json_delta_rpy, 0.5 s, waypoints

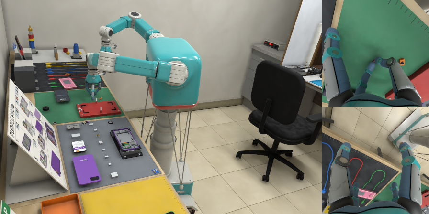R 379 -340 102, 0 0 -100, 0 100 0, 126, tips 0 -73 123, 72 0 123, 0 72 123, -72 0 123. L 445 -66 15, 0 0 -100, -100 -2 0, 3, tips 0 8 123, 91 0 113, 0 -9 123, -91 0 113. Base. Camera 366 1455 740, -19 -87 -46, -98 16 11

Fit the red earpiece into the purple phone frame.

{"right": {"position": {"x": 0.2, "y": 0.0, "z": -0.1}}, "left": {"position": {"x": -0.8, "y": 2.6, "z": 23.5}, "grip": 0.00, "thumb": {"thumb_x": 0.0, "thumb_y": -7.5, "thumb_z": -4.4}, "index": {"index_x": -10.7, "index_y": 0.0, "index_z": 6.5}, "middle": {"middle_x": 0.0, "middle_y": 11.6, "middle_z": -6.7}, "ring": {"ring_x": 10.7, "ring_y": 0.0, "ring_z": 6.5}}}
